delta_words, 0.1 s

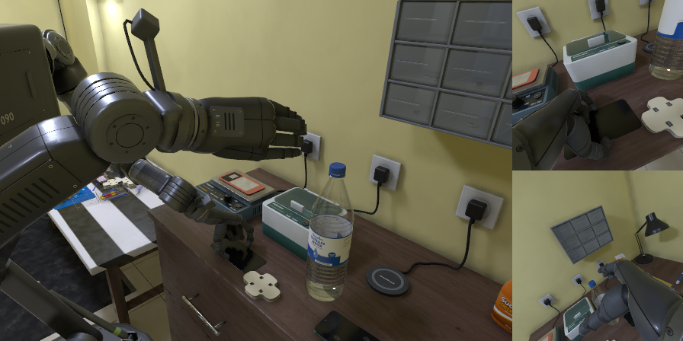R 1 170 496, 18 46 87, 98 -12 -14, 96, tips 15 -12 123, 21 106 124, 4 106 125, -13 107 122, -28 104 102. L -46 598 744, 27 91 -30, -75 0 -66, 39, tips 17 -10 117, 16 -83 118, 6 -44 66, -10 -40 59, -21 -40 53. Camera 606, 0 44 90, 100 0 0

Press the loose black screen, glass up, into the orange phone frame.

R right 1 down 1 tipaway 0 L up 7 tipaway 0 close 15t500486499i501513498m500500499r500499498l500499499
